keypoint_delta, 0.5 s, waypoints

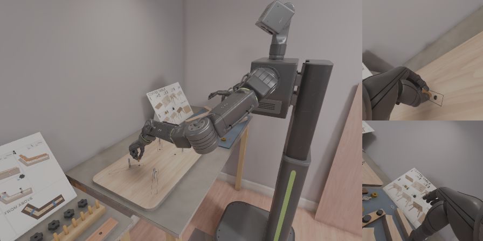R 234 416 1302, -50 86 12, -83 -52 20, 81, tips 13 -10 103, 18 89 104, 3 90 105, -11 90 102, -24 88 86. L -215 538 806, 0 100 0, 97 0 -23, 1, tips 13 -33 104, 20 -48 105, 5 -45 105, -9 -36 47, -18 -35 43. Base. Camera 605, 0 39 92, 100 1 0

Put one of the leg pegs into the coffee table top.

R501500500499500500499500500i500500500m500500500r500500500 L501509500494500500502500498t501492497i498508497m500502499r500501500l500500500 B500500500
